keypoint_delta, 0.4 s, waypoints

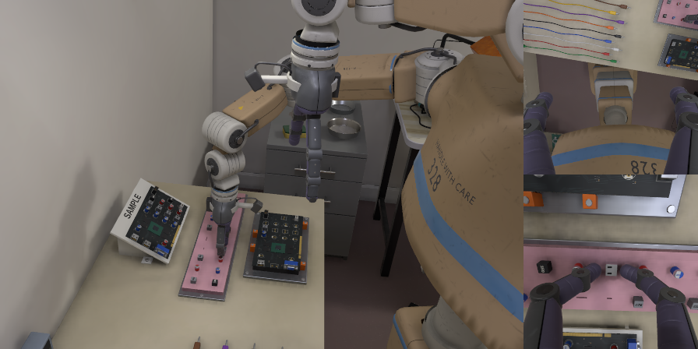R -46 816 952, 0 100 0, -10 0 -99, 20, tips 0 -19 146, 0 18 147. L 80 378 630, 0 100 0, -11 0 99, 126, tips 0 75 146, 0 -74 147. Base. Camera 848, 3 54 84, 100 -6 0

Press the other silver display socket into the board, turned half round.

R500502500498499479502499520t500508500i500493500 L500500500501500500501500500
